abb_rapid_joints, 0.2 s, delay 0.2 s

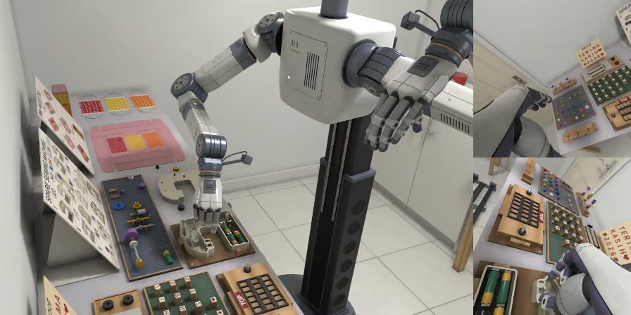R joints 49 26 -86 102 36 -50 25, 437 47 90, -1 0 -100, 53 85 0, 13, tips 15 27 125, 15 66 125, 6 43 74, -10 40 67, -21 39 60. L joints -49 74 100 122 96 -102 17, 320 473 535, 0 0 -100, -100 0 0, 96, tips 15 12 123, 21 -106 124, 4 -106 125, -13 -107 122, -28 -104 102. Torso joints 836. Base. Camera 939 921 859, -48 -74 -48, -85 53 4
T_ROB_R: MoveAbsJ [49.3,25.8,-86.3,102.2,36.4,-49.6,25.5], vmax, fine, tool0;
T_ROB_R: g_MoveTo 12.6;
T_ROB_R: Set_thumb [14.6,26.9,124.7];
T_ROB_R: Set_index [15.0,66.0,125.4];
T_ROB_R: Set_middle [6.5,43.1,73.8];
T_ROB_R: Set_ring [-9.9,40.5,66.6];
T_ROB_R: Set_little [-21.3,38.6,59.7];
T_ROB_L: MoveAbsJ [-49.2,74.4,99.8,121.6,96.2,-102.0,16.6], vmax, fine, tool0;
T_ROB_L: g_MoveTo 96.0;
T_ROB_L: Set_thumb [15.0,12.0,123.1];
T_ROB_L: Set_index [21.1,-105.7,124.2];
T_ROB_L: Set_middle [4.0,-106.2,125.3];
T_ROB_L: Set_ring [-12.6,-106.9,121.5];
T_ROB_L: Set_little [-28.2,-104.4,102.2];
Set_torso [835.6];
Set_base [0.0,0.0,0.0];

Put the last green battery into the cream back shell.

T_ROB_R: MoveAbsJ [41.8,19.0,-76.5,97.8,14.2,-69.3,57.9], vmax, fine, tool0;
T_ROB_R: g_MoveTo 3.6;
T_ROB_R: Set_thumb [15.2,34.4,122.8];
T_ROB_R: Set_index [15.8,58.7,123.4];
T_ROB_R: Set_middle [6.5,43.1,72.4];
T_ROB_R: Set_ring [-9.9,40.5,64.5];
T_ROB_R: Set_little [-21.4,38.9,58.3];
T_ROB_L: MoveAbsJ [-49.2,74.4,99.8,121.5,96.2,-102.0,16.6], vmax, fine, tool0;
Set_base [0.1,0.1,0.0];
